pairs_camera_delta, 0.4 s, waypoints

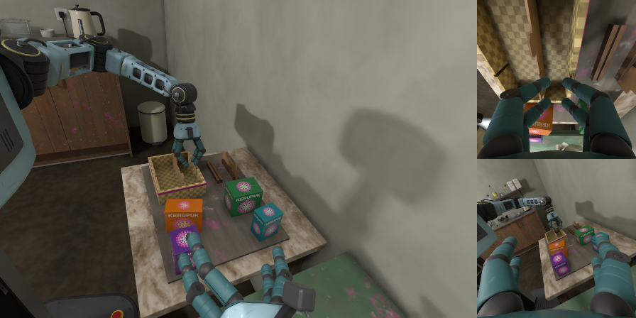R -6 138 336, -24 -44 87, 88 28 38, 112, tips 19 -66 131, 19 66 131, -19 66 131, -19 -66 131. L -167 6 826, 1 94 34, 90 -15 40, 16, tips 19 16 131, 19 -16 131, -19 -16 131, -19 16 131. Base. Camera 1360, 10 -81 -57

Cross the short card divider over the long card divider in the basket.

R: position x=+1 y=+0 z=+1 | L: position x=+149 y=-29 z=+70 rotation rx=+1.9 ry=-0.1 rz=+0.1 grip=+1 thumb thumb_x=+0 thumb_y=+0 thumb_z=+0 index index_x=+0 index_y=+1 index_z=+0 middle middle_x=+0 middle_y=+1 middle_z=+0 ring ring_x=+0 ring_y=-1 ring_z=+0 | base forward=+0 left=+0 turn_left=+0.0
